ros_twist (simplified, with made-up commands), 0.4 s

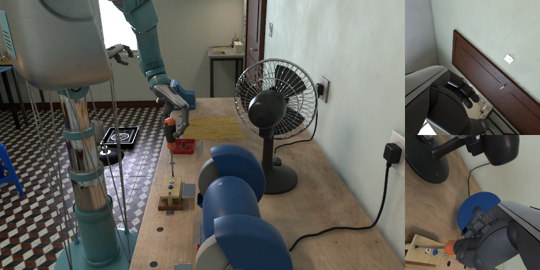R 126 -532 193, -40 -22 -89, 45 -90 2, 22, tips 18 29 124, 21 65 125, 5 67 125. L 380 298 254, 71 25 -65, -64 -13 -75, 31, tips 15 -24 124, 21 -70 126, 4 -70 125. Base. Camera -321 -1303 577, 54 74 -41, 80 -59 -2

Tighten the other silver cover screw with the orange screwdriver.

right_twist: {linear: {x: 0.001, y: -0.001, z: 0.036}, angular: {x: 0.00, y: 0.00, z: 0.00}}
right_gripper: {position: 0.006}
right_thumb: {thumb_x: -0.022, thumb_y: -0.004, thumb_z: 0.002}
right_index: {index_x: 0.000, index_y: -0.007, index_z: -0.003}
right_middle: {middle_x: -0.001, middle_y: 0.003, middle_z: 0.001}
left_twist: {linear: {x: 0.000, y: 0.000, z: 0.000}, angular: {x: 0.00, y: 0.00, z: 0.00}}
left_gripper: {position: 0.031}
left_thumb: {thumb_x: 0.000, thumb_y: 0.000, thumb_z: 0.000}
left_index: {index_x: 0.000, index_y: 0.000, index_z: 0.000}
left_middle: {middle_x: 0.000, middle_y: 0.000, middle_z: 0.000}
cmd_vel: {linear: {x: 0.000, y: 0.000}, angular: {z: 0.000}}
